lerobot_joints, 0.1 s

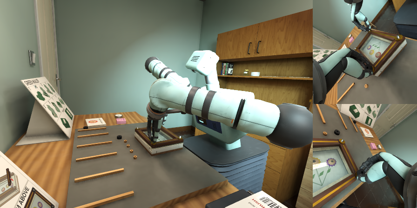R joints 148 38 -95 119 -113 127 -60, 412 -46 906, 0 0 -100, 45 -89 0, 14, tips 13 23 105, 20 50 105, 5 50 105. L joints 105 72 -66 103 -78 81 114, 524 121 907, 0 0 -100, 10 100 0, 14, tips 14 -25 105, 20 -52 105, 5 -52 105. Torso joints 86. Base. Camera 749 594 1131, -43 -88 -19, -90 43 5
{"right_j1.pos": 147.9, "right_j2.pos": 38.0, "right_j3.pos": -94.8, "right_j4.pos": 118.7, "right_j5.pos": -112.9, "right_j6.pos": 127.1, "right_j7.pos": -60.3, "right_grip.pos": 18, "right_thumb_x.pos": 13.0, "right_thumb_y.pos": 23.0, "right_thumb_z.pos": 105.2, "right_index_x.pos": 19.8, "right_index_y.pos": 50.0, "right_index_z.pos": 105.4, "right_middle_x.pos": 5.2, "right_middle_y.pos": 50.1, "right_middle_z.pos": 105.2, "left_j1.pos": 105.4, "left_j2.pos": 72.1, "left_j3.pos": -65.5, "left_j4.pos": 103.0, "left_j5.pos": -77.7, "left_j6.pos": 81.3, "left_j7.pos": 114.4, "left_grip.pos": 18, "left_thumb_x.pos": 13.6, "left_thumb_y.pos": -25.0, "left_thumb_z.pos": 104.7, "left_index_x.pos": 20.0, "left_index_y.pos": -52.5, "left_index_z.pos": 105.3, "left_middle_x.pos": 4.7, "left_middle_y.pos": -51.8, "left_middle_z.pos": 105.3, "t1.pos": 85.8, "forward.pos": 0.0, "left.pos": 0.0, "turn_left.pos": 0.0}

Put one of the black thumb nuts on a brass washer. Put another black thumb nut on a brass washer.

{"right_j1.pos": 147.7, "right_j2.pos": 38.1, "right_j3.pos": -94.7, "right_j4.pos": 119.1, "right_j5.pos": -112.9, "right_j6.pos": 127.0, "right_j7.pos": -59.9, "right_grip.pos": 1, "right_thumb_x.pos": 14.1, "right_thumb_y.pos": 37.3, "right_thumb_z.pos": 101.6, "right_index_x.pos": 18.3, "right_index_y.pos": 42.2, "right_index_z.pos": 102.6, "right_middle_x.pos": 4.6, "right_middle_y.pos": 44.9, "right_middle_z.pos": 103.0, "left_j1.pos": 105.2, "left_j2.pos": 72.0, "left_j3.pos": -65.6, "left_j4.pos": 103.3, "left_j5.pos": -77.9, "left_j6.pos": 80.9, "left_j7.pos": 114.7, "left_grip.pos": 0, "left_thumb_x.pos": 14.8, "left_thumb_y.pos": -36.7, "left_thumb_z.pos": 101.6, "left_index_x.pos": 19.1, "left_index_y.pos": -47.0, "left_index_z.pos": 103.3, "left_middle_x.pos": 4.7, "left_middle_y.pos": -46.7, "left_middle_z.pos": 102.6, "t1.pos": 85.8, "forward.pos": 0.1, "left.pos": -0.1, "turn_left.pos": 0.0}
